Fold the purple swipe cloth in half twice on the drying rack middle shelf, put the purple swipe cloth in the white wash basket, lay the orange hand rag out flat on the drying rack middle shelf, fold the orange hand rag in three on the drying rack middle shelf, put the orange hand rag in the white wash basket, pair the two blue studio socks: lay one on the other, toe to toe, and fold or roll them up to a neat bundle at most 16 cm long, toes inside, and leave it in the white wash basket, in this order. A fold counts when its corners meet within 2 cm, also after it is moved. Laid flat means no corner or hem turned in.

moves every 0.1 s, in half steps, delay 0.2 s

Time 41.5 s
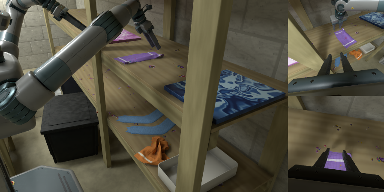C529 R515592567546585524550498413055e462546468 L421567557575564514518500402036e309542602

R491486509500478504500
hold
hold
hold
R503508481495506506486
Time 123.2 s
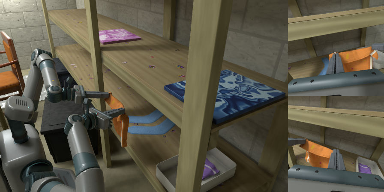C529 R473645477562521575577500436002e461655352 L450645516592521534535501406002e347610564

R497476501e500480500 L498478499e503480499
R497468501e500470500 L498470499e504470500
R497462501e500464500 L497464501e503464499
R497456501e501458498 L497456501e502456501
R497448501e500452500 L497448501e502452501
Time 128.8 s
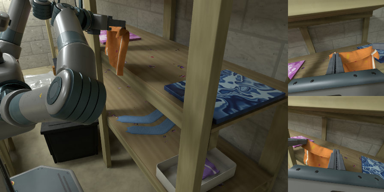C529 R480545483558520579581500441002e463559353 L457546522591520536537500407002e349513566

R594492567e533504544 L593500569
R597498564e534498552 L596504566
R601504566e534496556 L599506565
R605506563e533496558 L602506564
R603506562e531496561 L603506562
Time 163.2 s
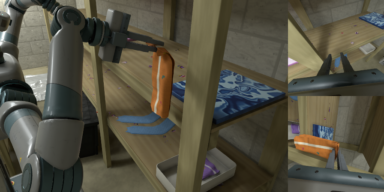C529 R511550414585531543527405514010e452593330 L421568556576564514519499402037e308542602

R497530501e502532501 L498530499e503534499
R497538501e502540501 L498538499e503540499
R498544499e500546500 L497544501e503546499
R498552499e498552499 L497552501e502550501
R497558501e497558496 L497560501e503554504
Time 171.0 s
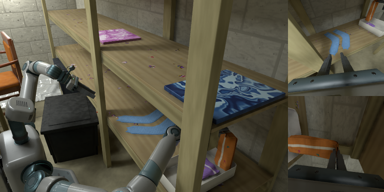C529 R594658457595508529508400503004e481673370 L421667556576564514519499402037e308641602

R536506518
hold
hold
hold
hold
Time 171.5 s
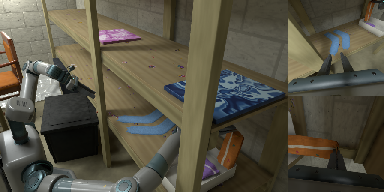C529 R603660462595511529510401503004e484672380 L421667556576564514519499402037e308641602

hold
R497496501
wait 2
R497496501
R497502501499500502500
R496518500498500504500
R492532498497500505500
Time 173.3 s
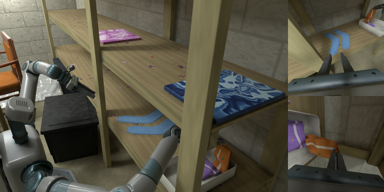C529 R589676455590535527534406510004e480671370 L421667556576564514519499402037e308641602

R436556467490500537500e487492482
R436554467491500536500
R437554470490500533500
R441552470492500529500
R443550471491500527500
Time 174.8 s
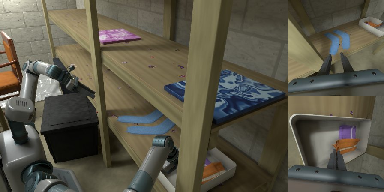C529 R552710435551584515581446525004e473675356 L421667556576564514519499402037e308641602

R468526483494500520500
hold
R491504495499500506500
hold
hold
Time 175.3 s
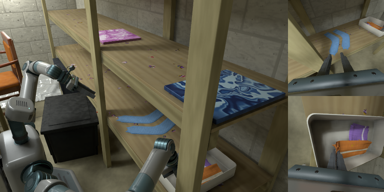C529 R545717431538592512588460527004e473676356 L421667556576564514519499402037e308641602

hold
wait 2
R501496503500500500510
R503494504500500500518
R504490502
R502486501
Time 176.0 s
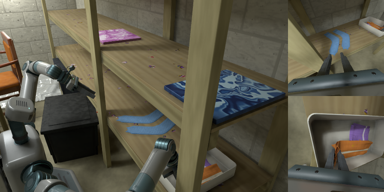C529 R545717431537592512588461527022e473676356 L421667556576564514519499402037e308641602

R493472496
R485458494
R479444489500500496500
R475436487502500488500
R479422489508500472500
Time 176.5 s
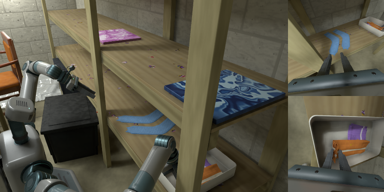C529 R544712431537592512588461527022e473675356 L421667556576564514519499402037e308641602

R482416491511500461500
R489436494510500467500e473510461
hold
hold
hold
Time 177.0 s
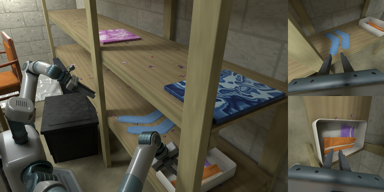C529 R540697429555582517578442524022e468676349 L421667556576564514519499402037e308641602

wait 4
R498500499
hold
hold
hold
R489492544513510498503 L514510491501494503497
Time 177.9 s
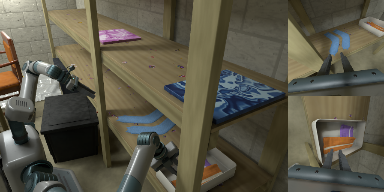C529 R540697429556581517578442524022e467676348 L421667556576564514519499402037e308641602

R475486586526518498504 L531520484499488506500
R467484620534522495500 L542528479498484508500
R464482626538524497500e524466549 L545530478498484508497
R465482628539524495500e524462553 L545530478499484506500
R466482627538524497504 L545530478499482506500
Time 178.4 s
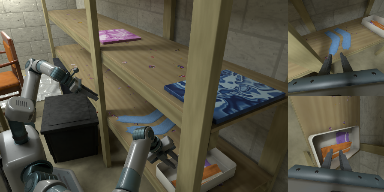C529 R537695443559577522578438507026e469673352 L426671554572567519525500403031e315637600

R469486628538524497500 L547532479499482506500
R474490628538524500500 L549532480499484506500
R480494629538520504500e530470581 L549534483498486504500e572476465
R486496630536516512500e529474583 L549534483498488504500
R493498631536512517500e530482585 L551536484499488502500
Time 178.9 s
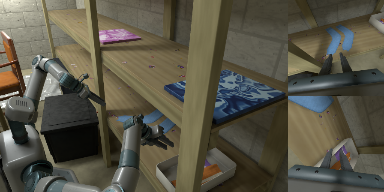C529 R530693471566569531576440474030e476665366 L437678549565571527538500407031e332629592

R497504631537512519500e531492588 L553538485499488502500
R500506631537512519500e529498587 L553540485499488502500
R500506631536512518500e527502591 L553540485499488502500
R502506632536512518500e525508590 L554538487500488500500
R504508631536512517500e525514592 L554538487498488499500
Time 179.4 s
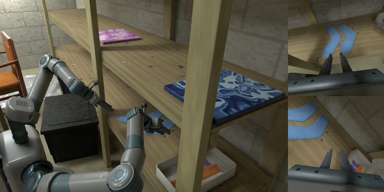C529 R530694500560567543578460452030e482661385 L449687546561573532546501411031e347625585

R510510629535510516500e523520591 L553538489497490501500
R515512627531508514500e521524594 L552536491499490502500
R522516626525504513500e517526597 L552534495499490502500
R528520625518500509500e514528604 L553532498500492500500
R536524622512498506500e509530608 L552530500500492500500
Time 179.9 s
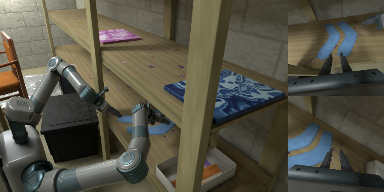C529 R532697529555563554578485439030e487663406 L461695543557574537554501416031e363627578

R539526620509498505500e503532612 L551530502500492500500
R542526619510498503500e499536614 L552530504500492500500
R544526620510496503500e494540616 L552530504498492499500
R544526620510496503500 L552528504498492499500
R540526613510496503500 L548528503500494500500
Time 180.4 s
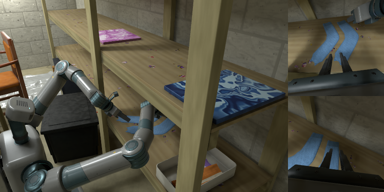C529 R540703556551561561579495439030e489669430 L473703544554574540559501419031e375631572

R529518578 L532518503500496500500
R514506539504500500500 L515508501
hold
hold
R501498498
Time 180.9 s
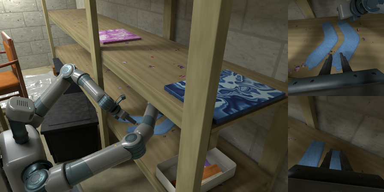C529 R546707574548559564580500440030e486676451 L481707544552575542562500422031e383635569

hold
hold
L499498502
R501496498
hold
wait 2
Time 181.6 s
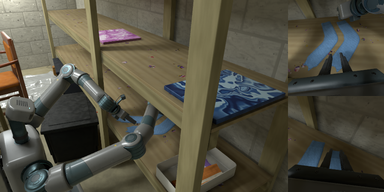C529 R547707574548559564580500440030e486676451 L481707545552575542562500422031e383635570

R500522496 L502522496
R502544492 L504544493
R506560489 L506560489
R505556491 L503556490
R501546494 L501546494
R499538497 L499538497e516518499
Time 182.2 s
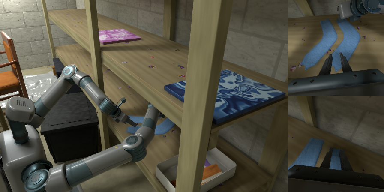C529 R547713573549559564580500440030e487680449 L482714544552575542562501422031e386638570

R498522499 L498524499
R498510499500500500490 L498510499500500500490
R498510499499500502490
R497510496499500502493 L496510498499500502490
L496510500499500502492
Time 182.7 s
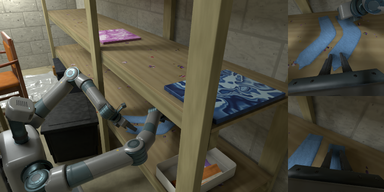C529 R548720572549558565580500440020e488683448 L482720543553574542562500422030e389640569

R497508496497500501494 L496510500499500502490
R497508496 L496510500499500502494
R497508496 L495510497499500502494
L496508498
R497506496 L496506500
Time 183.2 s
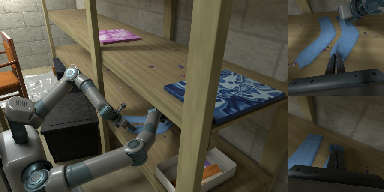C529 R547720572549558565580500440006e488683447 L482720543553574542562500422007e389640569

hold
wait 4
R499502497 L496502498
R498496499 L497498501
R498486504499500502495 L495486504
R494474511 L494474511
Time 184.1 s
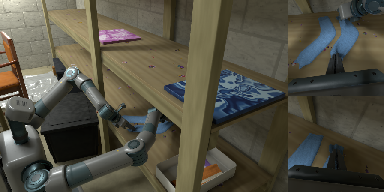C529 R547720572549559565580500440006e488683447 L482720542553574542562500422003e389640569

R492456520 L491456522
R486446531 L486448531
R480448544 L479450545
R474460554 L473462556e452488536
R468474562499502497500 L465474567
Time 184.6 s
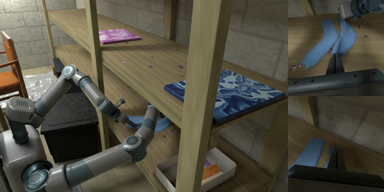C529 R546713576548559565580501440003e487680451 L480713546552574542562500422003e385638571

R464482569 L461484575
R460488574501502498500 L458488577
R460490574 L458490577
R461494570 L460494574
R466498561501502498500 L465498567e450512544
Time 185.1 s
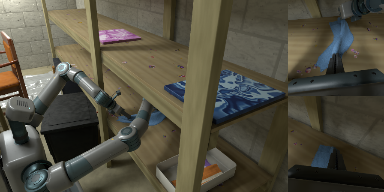C529 R539708590549559564580500439003e480678465 L472708562552574542562500422003e372637581

R474510545 L474510550e466512530
R485524528 L483522529
R494536511 L492536512
R500542500e505518503 L497542501
R500544496 L500544496
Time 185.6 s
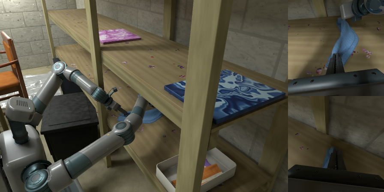C529 R533710601550559564579500439003e472679478 L466711574552574542562500422003e362639590

R498540495 L501542494
R500530496 L500530496
R500514496499500502500 L501514498
hold
hold
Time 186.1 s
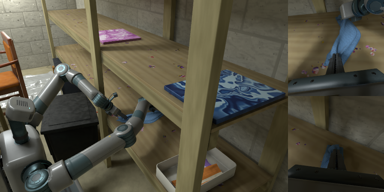C529 R533719601550558564579500439003e473682477 L466719573552574542562500422003e365643592

R498502499
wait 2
R497502496500500500510 L499500497499500502509
R497502496500500500519 L497500496500500500520
L497500496500500500500
R497500496500500500512 L496500498500500500512
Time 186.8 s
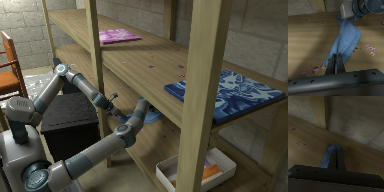C529 R533719601550559564579500439012e473683477 L466719573552574542562500422012e365643592

R496502495 L496500498
R496496495 L496496498
R496474498 L499474497
R496448498497498501500 L498448499
R489430487496494503500 L492428494500502500500
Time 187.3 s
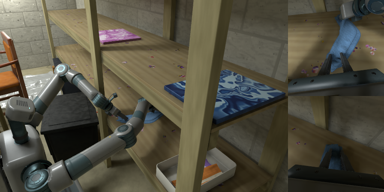C529 R533719600550559564579500438034e474683476 L466719573552574542562500422034e365643592

R475430469494490503500 L480422487500504500500e466466491
R455446443487482507500 L464428474500508500500e455466495
R439456423481472510500 L448434466500512500500e445466498
R426464412478466511500 L435438460500514500500
R423470410477464513505 L432440458500516500500
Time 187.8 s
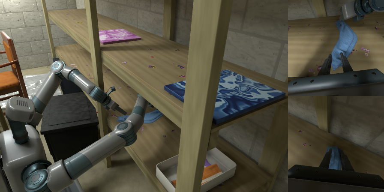C529 R529708596545562564582499443034e475675472 L463706571553575540561500420035e359637591

R423478419476462512500 L430440461501516498500
R426484430473460513514 L430438466501516498500
R428492447469456508500 L429434472502518496500
R433500461465452507513 L429434477503518495500e413492511
R437506474464448504500 L429434481504520493500
